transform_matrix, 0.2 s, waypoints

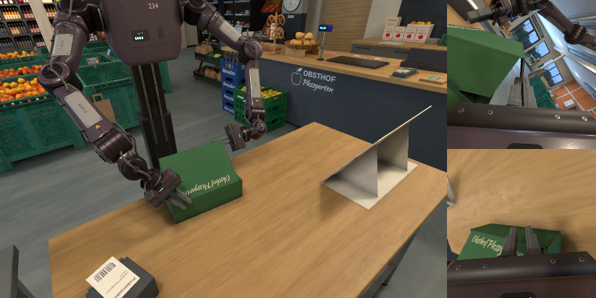R 607 -98 882, 18 57 -81, -2 -82 -58, 14. L 418 111 944, -2 -100 0, -61 1 79, 2. Base. Camera 1169 -240 1427, -75 39 -53, 49 87 -5
right matrix: 0.984 -0.020 0.180 0.607 -0.119 -0.816 0.565 -0.098 0.135 -0.577 -0.805 0.882; gripper: 0.014
left matrix: 0.789 -0.614 -0.024 0.418 -0.020 0.015 -1.000 0.111 0.614 0.789 -0.001 0.944; gripper: 0.002
base: 0.000 0.000 0.000

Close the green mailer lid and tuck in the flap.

right matrix: 0.982 -0.021 0.185 0.593 -0.123 -0.819 0.561 -0.079 0.140 -0.574 -0.807 0.862
left matrix: 0.604 -0.797 -0.025 0.427 -0.014 0.020 -1.000 0.111 0.797 0.604 0.001 0.935; gripper: 0.000
base: 0.000 -0.001 0.000
